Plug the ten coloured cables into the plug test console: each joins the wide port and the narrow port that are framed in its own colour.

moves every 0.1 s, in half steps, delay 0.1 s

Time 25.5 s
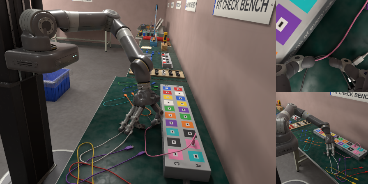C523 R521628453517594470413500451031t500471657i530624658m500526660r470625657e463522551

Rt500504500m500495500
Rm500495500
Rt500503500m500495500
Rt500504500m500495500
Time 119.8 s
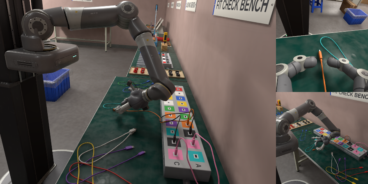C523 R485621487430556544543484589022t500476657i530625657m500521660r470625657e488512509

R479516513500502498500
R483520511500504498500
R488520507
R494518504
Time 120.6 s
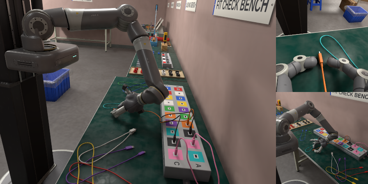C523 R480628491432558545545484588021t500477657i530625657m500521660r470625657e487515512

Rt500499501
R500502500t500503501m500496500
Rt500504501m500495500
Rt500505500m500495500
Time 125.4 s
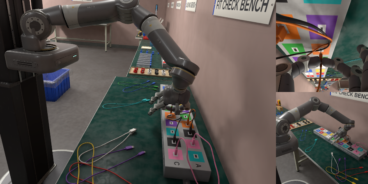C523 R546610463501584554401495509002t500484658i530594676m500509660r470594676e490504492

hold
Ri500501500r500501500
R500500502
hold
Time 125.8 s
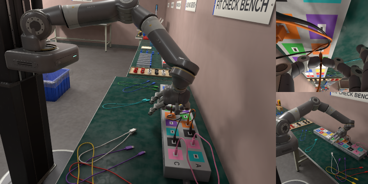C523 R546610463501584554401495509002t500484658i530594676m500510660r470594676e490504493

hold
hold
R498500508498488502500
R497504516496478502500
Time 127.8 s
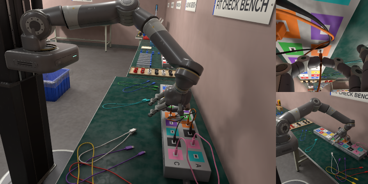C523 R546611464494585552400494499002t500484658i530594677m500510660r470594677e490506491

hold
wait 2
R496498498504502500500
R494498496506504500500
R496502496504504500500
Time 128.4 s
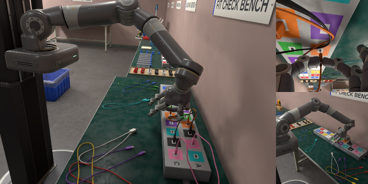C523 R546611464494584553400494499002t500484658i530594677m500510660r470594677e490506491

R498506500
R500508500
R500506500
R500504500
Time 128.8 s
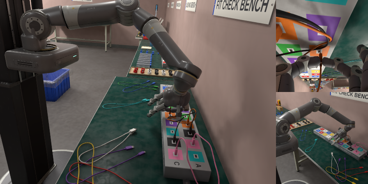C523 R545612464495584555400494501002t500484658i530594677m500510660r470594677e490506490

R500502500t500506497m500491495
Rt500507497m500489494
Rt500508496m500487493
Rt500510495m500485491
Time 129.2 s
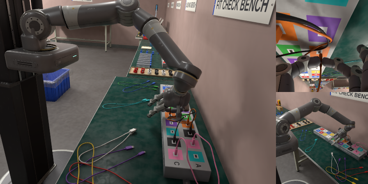C523 R545612464495584555400494501002t500484658i530594677m500510660r470594677e491506490

R504498502496498500500t500511494m500484490
R506494504492496500500m500483490
R504496504t500509494m500485491
R500502502498498500500t500506497i500499500m500490495r500499500
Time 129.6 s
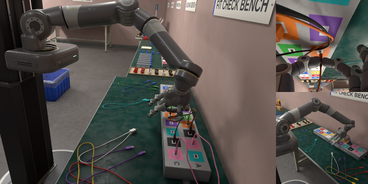C523 R546612464495585552400494500002t500484658i530594677m500509660r470594677e490506492

R500506498t500505497m500492496
R500506500
R500506500t500506497i500501500m500491495r500501500
R500508500t500507497m500489494
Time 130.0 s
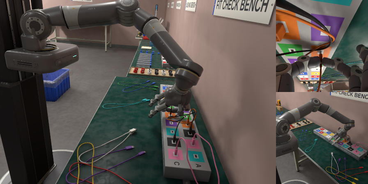C523 R546612464494586551400494499002t500484658i530593677m500510660r470593677e490507492

Rt500508496m500487493
R498506502t500509495m500486492
Rt500510495m500485491
Rt500511494m500483490
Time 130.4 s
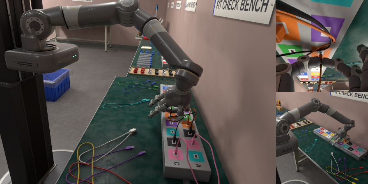C523 R546613464494586551400494499002t500484658i530595677m500509659r470595677e490507492

Rt500513493i500501499m500480488r500501499
R500508502496500500500t500519488i500502499m500471479r500502498e501512514
R500512504492500500500t500521486m500468476r500501499
R498516504492500502500i500501500
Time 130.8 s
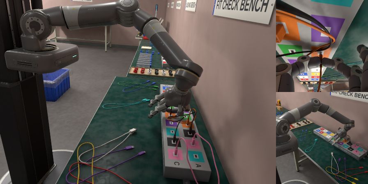C523 R546613464494586550400494499001t500485657i530595676m500509659r470595676e490508493

R498522504494500502500i500499500
R498526504t500521486r500499501
R498526504
R498524504
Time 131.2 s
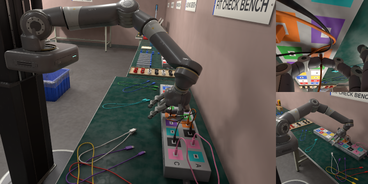C523 R546614464494588547400494499001t500485657i530595676m500510659r470596676e490509496

R498526504
hold
hold
R498518502
R498512504
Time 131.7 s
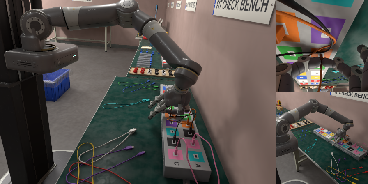C523 R546614464494588546400494499002t500485657i530595676m500510658r470595676e490509496

R498510504
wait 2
R498508502t500519488i500503499m500471480r500503499
R500506502t500508494i500513493m500486490r500514492
R500504502t500496499i500521488m500505499r500523486
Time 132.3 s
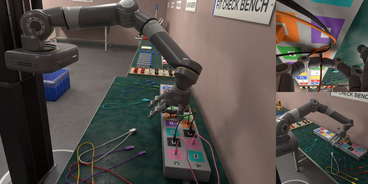C523 R546614464494588546400494499001t500485657i530596675m500510659r470597676e490509496

R500500500t500491501i500526483m500512502
R502482492t500490502m500513502r500516489
R503458482t500491502m500511503r500510492
R501430476t500497501m500504501r500507494
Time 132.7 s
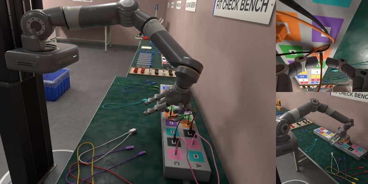C523 R547610462494588547400493499022t500476658i530623658m500522660r470622660e490506495

R497410482
R487406513500494500500t500501500i500501499m500499500e481440519
R481416551502488498500e474442543
R480446585506480498500e473456556
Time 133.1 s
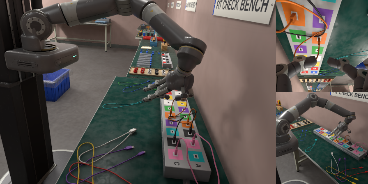C523 R545592463493588547400494496023t500476658i530624658m500522660r470623659e487496496

R479474603508474498500
R482496611508474498500
R484506615508474496500
R488510615508472496500
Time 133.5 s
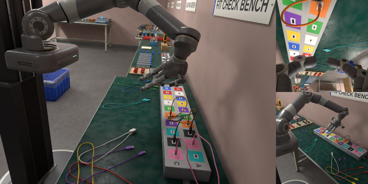C523 R540587486487586549403498478023t500476658i530623658m500522660r470623659e481488509

R490514613510472495500i500502498e481508551
R490520613510474495500
R490524613510476495500
R492526611512476493500
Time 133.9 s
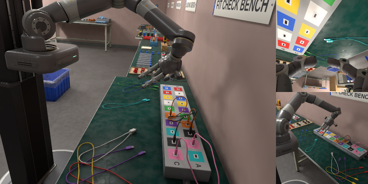C523 R538592515479583551410504456023t500476658i530623659m500522660r470623659e475490523

R492528609512474493500
R492532609512474493500e492530536
R494536608512474493500e494536534
R493540598512476493500e497538526
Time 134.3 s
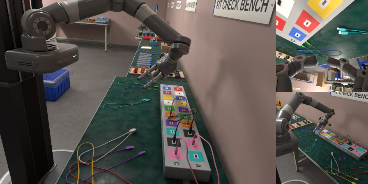C523 R536598537473580553420512441023t500476658i530623659m500522660r470623659e474494529

R494542582512478493500e501538518
R495542558510486495500e503538514
R498538534506494498500
R499522514
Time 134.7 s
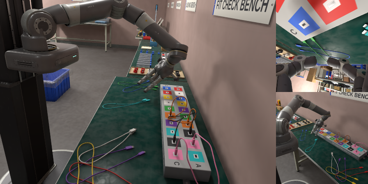C523 R535607553468577555430519431023t500476658i530623659m500522660r470623659e474502534

hold
hold
R500500498500500500500
hold
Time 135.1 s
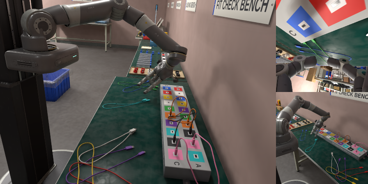C523 R535609554468577555430520431023t500476658i530623659m500522660r470623659e474505534

R500504500
R500512498
R500520498
R500526498
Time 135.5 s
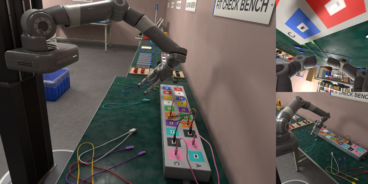C523 R535611554468577555430520431023t500476658i530623659m500522660r470623659e474506534

R498526498
R498520498
R500516498
R500512498
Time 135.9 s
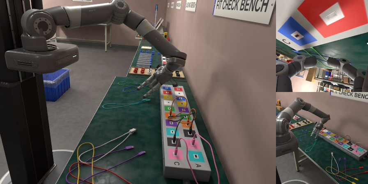C523 R534616554468577555430520431023t500476658i530623659m500522660r470623659e475509534

R500508500
hold
R498500502i500502498
R494500504
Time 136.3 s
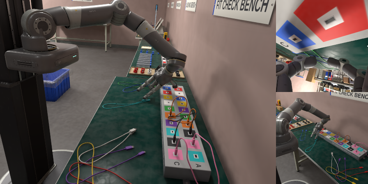C523 R534617554468577555430520431023t500476658i530623659m500522660r470623659e476511534

R488500509i500503497
R485500513
R483500515
R481500517i500504496
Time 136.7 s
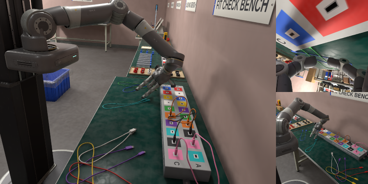C523 R532617556468577555430520431023t500476658i530623659m500522660r470623659e474509536

R481500517i500503497
R483500515
R487498511
R491498511500498500500
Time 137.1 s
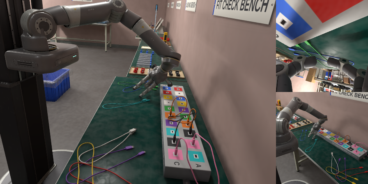C523 R528617560468577555430520431023t500476658i530623659m500522660r470623659e471508539

R492496506
R496492502
R500478500
R500460498
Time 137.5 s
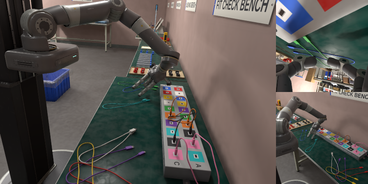C523 R527616561468577555431520431023t500476658i530623659m500522660r470623659e470506541

R500462498e490476503
R500480500e492490504
R500496502500500500500
R500500500
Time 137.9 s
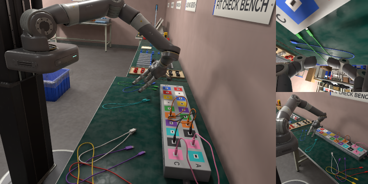C523 R527610561468577555431520431023t500476658i530623659m500522660r470623659e468502541

hold
R504500496
R511504489
R517506483
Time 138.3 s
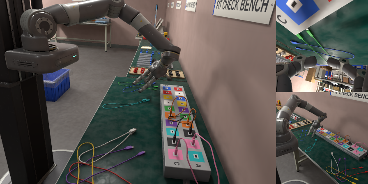C523 R528610560468577555431520431023t500476658i530623659m500522660r470623659e469503540

R523508479
R525512479
R523518481
R517520485
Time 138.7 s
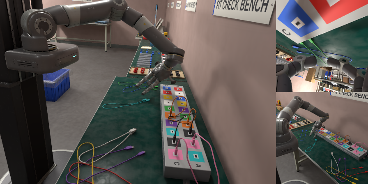C523 R533613555468577555431520431023t500476658i530623659m500522660r470623659e474507536

R510522491
R504520496
R502514498
R500508498
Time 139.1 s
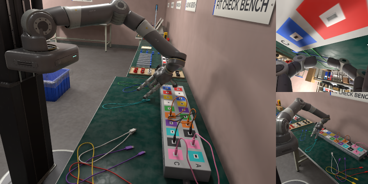C523 R534617554468577555431520431023t500476658i530623659m500522660r470623659e475510534

R500504500i500502498
R500502500
Ri500503497
hold
R500502500i500504496
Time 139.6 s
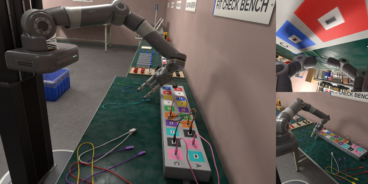C523 R534617554468578554430519431023t500476658i530622659m500522660r470623659e475511534

R500504500
R500506500i500504495
hold
Ri500504495
Ri500505495
Ri500505494
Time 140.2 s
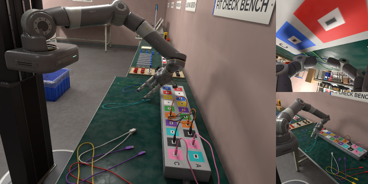C523 R534618554467578554430519431023t500476658i530623658m500522660r470623659e476511534

Ri500505494
R498506498i500505493
R498508498i500505493
Ri500505493
Ri500506491
Ri500507490
Ri500508489
R498504500i500509488
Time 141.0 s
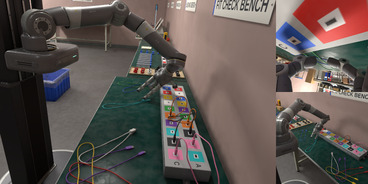C523 R534618554467578553430518431023t500476658i530624658m500522660r470623659e475511534

R494504502i500510488
R488502507i500507490
R483500511i500508489
R481500517i500507490
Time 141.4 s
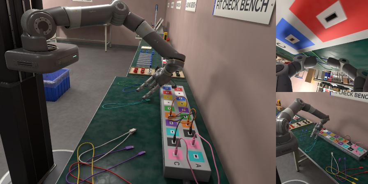C523 R533619555467578554431519431023t500476658i530629652m500522660r470623659e475511535

R481500519i500507490
R481500519i500504493
R483500517i500496504
R485500511i500494507
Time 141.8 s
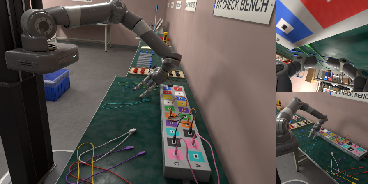C523 R529619559468577555430520431023t500476658i530632650m500522660r470623659e472509539

R488500509i500494506e491500513
R494494506i500498501e494500508
R498488502i500499501
R500474498
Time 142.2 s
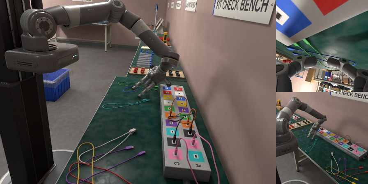C523 R527618561468577555430520431023t500476658i530624657m500522660r470623659e470508541

R500454498
R500456500
R500478500
hold
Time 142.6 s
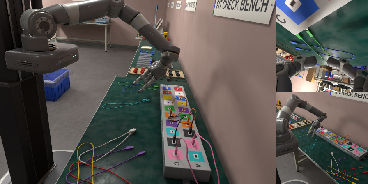C523 R527610561468577555430520431023t500476658i530625657m500522660r470623659e468502541

R500500500
hold
hold
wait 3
R498476492500502500500t500495500m500505500
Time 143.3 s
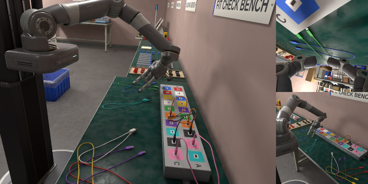C523 R527610561468577555430520431023t500476658i530625657m500522660r470623659e468502541

R495454486500508502500
R491456482498528508500m500504500
R487474481499548514500e478456503
R485484479499558516500e476460505
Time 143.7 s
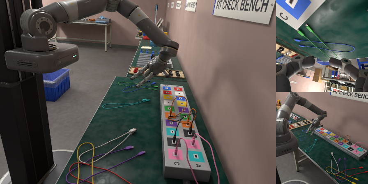C523 R525602557476576560416515447032t500471658i530624657m500526660r470623659e465492541

R483488479499562518500
R483492479501562522500
R483496479501562524500
R483498479501562524500e480466497
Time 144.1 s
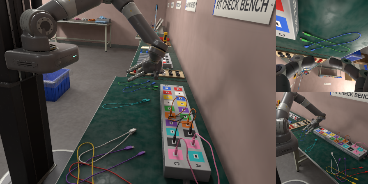C523 R522600553493574567401502487032t500471658i530624657m500527660r470623659e461485540

R481498481503560524500e480468497
R481498481505560526500e482468493
R481500479507560528500e483468491
R481500479507560528500e483468491
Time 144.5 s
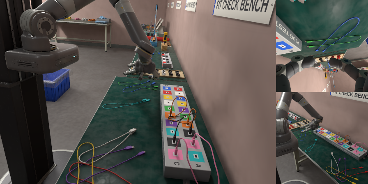C523 R518599548514572568410479540032t500471658i530624657m500527660r470623659e456475539

R483500481507558528500e483468491
R481502481507558528500e483470489
R481504481509558528500e481472489
R481504481511558527500e483472489
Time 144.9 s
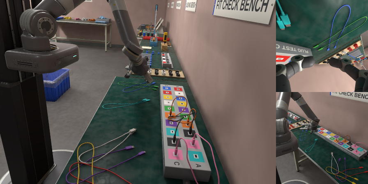C523 R515600544527572564439461569032t500471658i530624657m500527660r470623659e453470537

R483502481511558527500e483472487
R483504481511558527500e483472487
R483504481511558527500e481474489
R483504481513558527500
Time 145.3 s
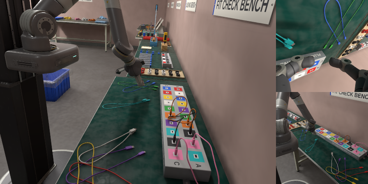C523 R511601540540573555485446583032t500471658i530624657m500527660r470623659e449464534

R483506481513558527500
R483506481513560527500
R481504483513560525500e479476491
R483504483511558525500e478480493
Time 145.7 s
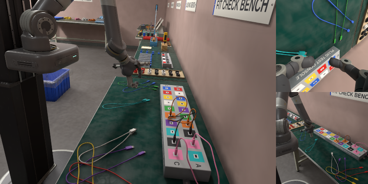C523 R507602535547577543535439571032t500471658i530624657m500527660r470623659e446458530

R483506483513558525500
R485508481513560525500
R485508481511560523500
R483506483511560523500
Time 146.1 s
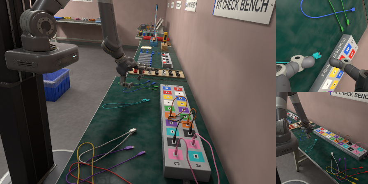C523 R503604530548583527577445533032t500471658i530624657m500527660r470623659e442453526

R483506481511560523500
R487508481511560521500
R485510483509562522500
R485508483507562522500
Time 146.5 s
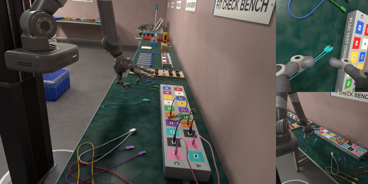C523 R500606526544589515590457494032t500471658i530624657m500527660r470623659e441450523

R485508483507562520500
R487510481505562518500
R487512481503562518500
R487514483503564518500
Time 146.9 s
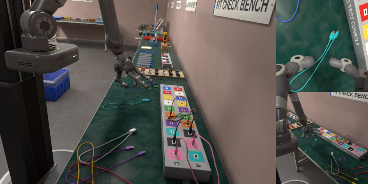C523 R497608522533594501581472448032t500471658i530624657m500527660r470623659e441449522

R487514483501564518500
R489514485499562516500
R489518485497562516500e508526532
R491520484495560514500e512532533
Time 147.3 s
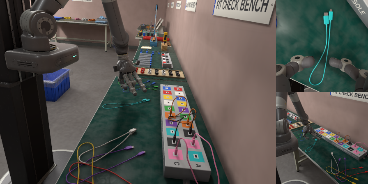C523 R493612518515598487543482412032t500471658i530624657m500527660r470623659e442454528

R493522484493552512500e514534537
R491528490492536508500e518534531
R494530492496520504500e519530519
R498520494498508502500e511518509
